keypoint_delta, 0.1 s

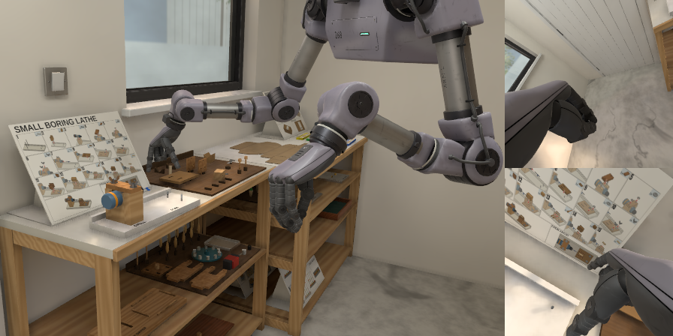R -276 385 1463, 17 96 -21, -85 25 47, 71, tips 15 -12 123, 26 105 125, 5 43 74, -11 40 66, -27 37 60. L 80 280 728, 8 99 -14, 97 -4 26, 0, tips 14 -41 123, 21 -51 125, 5 -50 125, -11 -51 122, -29 -52 109. Base. Camera 493, 1 25 97, 100 -4 0

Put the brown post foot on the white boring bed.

R502501506503501500495502504t500500500i500499501m500500500r500500500l500500500 L500500500504500501496500499t501497499i500501499m500501500r500500500 B500500500
